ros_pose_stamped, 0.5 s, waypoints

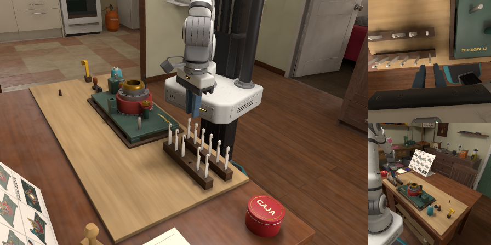R 425 263 128, 0 0 -100, -26 -97 0, 17. Camera 1035 734 527, -67 -55 -49, -65 75 5
pose: {position: {x: 0.4246, y: 0.2631, z: 0.1281}, orientation: {x: -0.992, y: 0.129, z: -0.001, w: 0.002}}
gripper: {position: 0.0171}

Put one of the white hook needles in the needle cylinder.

pose: {position: {x: 0.4281, y: 0.2601, z: 0.0977}, orientation: {x: -0.992, y: 0.129, z: -0.001, w: 0.002}}
